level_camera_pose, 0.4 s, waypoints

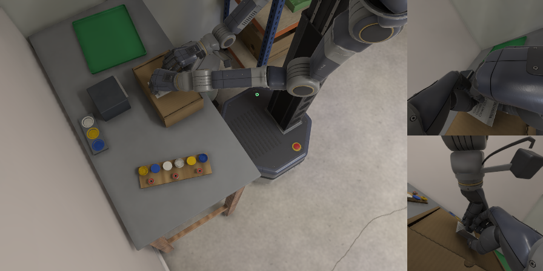R -122 1125 663, -61 71 -35, -60 -71 -37, 21, tips 15 26 125, 21 62 125, 4 62 125, -12 63 121, -28 65 110. L -164 1136 638, -28 95 17, 92 31 -24, 0, tips 15 -44 123, 22 -52 126, 5 -49 125, -12 -51 122, -27 -53 110. Base. Camera 2026, -1 93 36, 100 1 0
R470781416439571465440429463021t500500500i500500500m500500500r500500500l500500500 L459784410472595517592531476000t500500500i500500500m500500500r500500500l500500500 B500500500

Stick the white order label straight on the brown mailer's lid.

R470782416439571465440429463018t500503500 L459785410473595517592530476000t502489496i499509497m500502499
